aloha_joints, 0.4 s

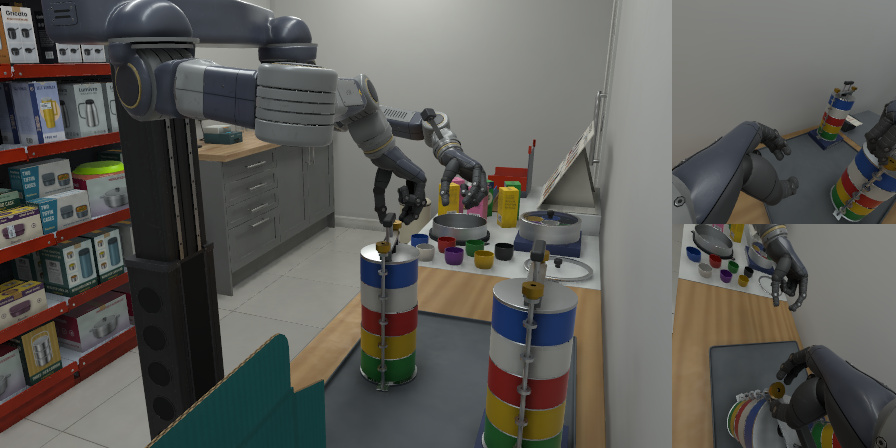R joints 16 86 -95 110 60 -68 54, 372 59 294, -8 -9 -99, 69 71 -12, 30, tips 15 24 124, 24 69 125, 7 69 125, -10 41 65, -21 39 59. L joints 89 69 -100 94 122 -47 -15, 451 248 285, -9 -70 -70, -97 21 -9, 32, tips 15 -23 124, 23 -70 125, 6 -70 125, -10 -41 66, -21 -39 59. Torso joints 779. Base. Camera 660 -882 575, -38 88 -29, 92 39 -2
[1.547, 1.200, -1.740, 1.646, 2.137, -0.825, -0.263, 0.33, 0.015, -0.023, 0.124, 0.023, -0.070, 0.125, 0.006, -0.070, 0.125, -0.010, -0.041, 0.066, -0.021, -0.039, 0.059, 0.281, 1.499, -1.657, 1.926, 1.051, -1.184, 0.943, 0.31, 0.015, 0.024, 0.124, 0.024, 0.069, 0.125, 0.007, 0.069, 0.125, -0.010, 0.041, 0.065, -0.021, 0.039, 0.059, 0.779, 0.000, 0.000, 0.000]

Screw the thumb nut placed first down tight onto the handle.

[1.547, 1.198, -1.741, 1.643, 2.137, -0.826, -0.266, 0.34, 0.015, -0.024, 0.124, 0.023, -0.070, 0.125, 0.006, -0.070, 0.125, -0.010, -0.041, 0.066, -0.021, -0.039, 0.059, 0.335, 1.483, -1.619, 1.757, 1.524, -1.016, -0.100, 0.31, 0.015, 0.025, 0.124, 0.024, 0.069, 0.125, 0.007, 0.069, 0.125, -0.010, 0.040, 0.066, -0.021, 0.039, 0.059, 0.781, 0.000, 0.000, 0.000]
